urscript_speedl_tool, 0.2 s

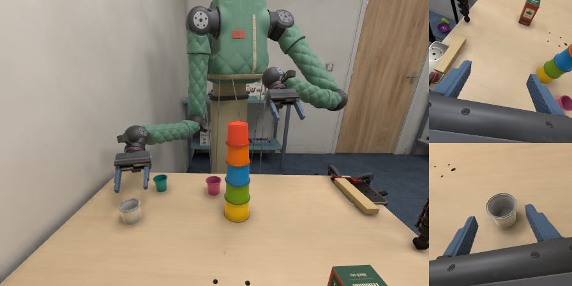R -268 340 529, 16 51 -84, -98 0 -18, 74. L 268 164 694, 13 61 -78, -99 0 -16, 86. Camera 426, -1 35 94, 100 2 0

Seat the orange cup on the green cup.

speedl(in_tool([-0.001, 0.001, 0.004, 0.00, 0.00, 0.00]), a=5) # right
rq_move(90) # right
speedl(in_tool([0.000, 0.001, 0.002, 0.00, 0.00, 0.00]), a=5) # left
rq_move(55) # left
